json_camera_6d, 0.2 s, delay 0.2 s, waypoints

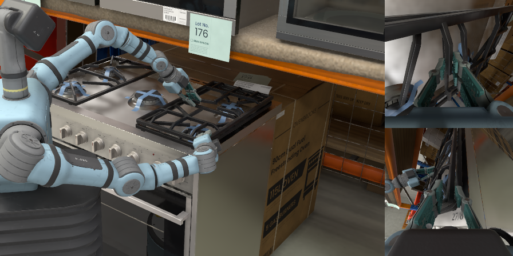R 48 40 1728, 6 -23 97, 41 89 19, 25. L 2 -106 2008, 53 56 64, 46 -82 34, 14. Camera 1719, 4 -90 -44
{"right": {"position": [0.048, 0.040, 1.728], "rotation": [0.911, -0.386, -0.148, 0.409, 0.892, 0.191], "gripper": 0.025}, "left": {"position": [0.002, -0.106, 2.008], "rotation": [-0.710, -0.115, 0.695, 0.463, -0.820, 0.337], "gripper": 0.014}}

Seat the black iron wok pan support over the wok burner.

{"right": {"position": [0.048, 0.040, 1.727], "rotation": [0.911, -0.386, -0.145, 0.408, 0.894, 0.186], "gripper": 0.000}, "left": {"position": [0.003, -0.107, 2.008], "rotation": [-0.709, -0.114, 0.696, 0.459, -0.824, 0.333], "gripper": 0.000}}
